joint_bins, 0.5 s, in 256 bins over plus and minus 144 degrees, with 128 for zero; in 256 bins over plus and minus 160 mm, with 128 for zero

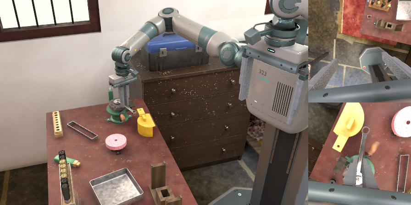R joints 18 99 -32 109 -87 74 104, 410 -613 121, 1 0 -100, 100 1 1, 13. L joints 149 33 -117 93 -42 99 -129, 501 202 546, 0 0 -100, 0 -100 0, 128. Torso joints 660. Base. Camera 1123 571 972, -51 -68 -52, -79 61 -1

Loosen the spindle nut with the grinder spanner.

129 132 123 129 130 124 108 0 128 128 128 128 128 128 128 255 128 128 128 128
